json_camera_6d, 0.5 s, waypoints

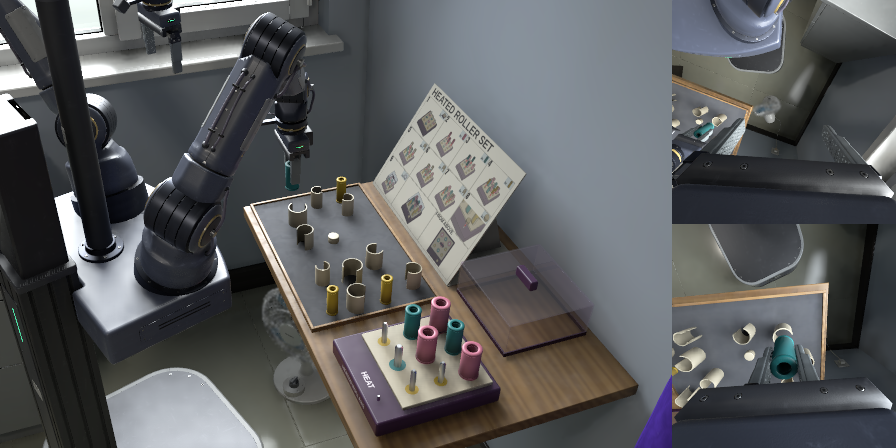R -99 -114 1833, -2 79 61, -35 -57 74, 30. L -385 -372 1793, -2 80 60, -62 -48 62, 110. Base. Camera 1161, 2 -80 -60
{"right": {"position": [-0.099, -0.114, 1.833], "rotation": [-0.937, 0.201, -0.287, -0.350, -0.575, 0.739], "gripper": 0.030}, "left": {"position": [-0.385, -0.372, 1.793], "rotation": [-0.783, 0.360, -0.507, -0.622, -0.481, 0.618], "gripper": 0.110}, "base": [0.000, 0.000, 0.000]}

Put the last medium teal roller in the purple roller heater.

{"right": {"position": [-0.019, -0.015, 1.682], "rotation": [-0.937, 0.200, -0.288, -0.350, -0.573, 0.741], "gripper": 0.020}, "left": {"position": [-0.385, -0.372, 1.793], "rotation": [-0.783, 0.361, -0.507, -0.622, -0.482, 0.617], "gripper": 0.110}, "base": [0.000, 0.000, 0.000]}
